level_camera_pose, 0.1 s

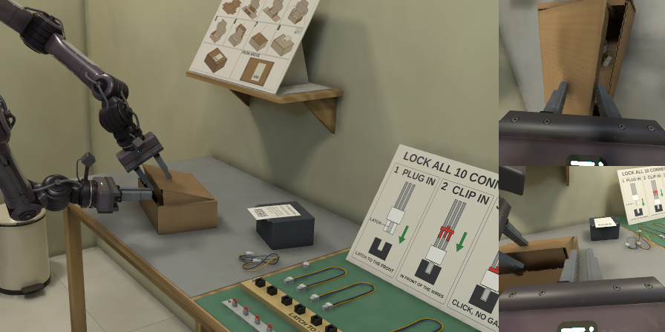R -236 528 1426, 93 12 36, 36 3 -93, 12. L -226 546 1582, 48 86 19, -80 51 -31, 45. Base. Camera 1452, 1 30 95, 100 -3 0
R441632607593512536536503407012 L444636645548586519420551469045 B500500500

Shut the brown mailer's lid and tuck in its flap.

L442637645535593514414538467068
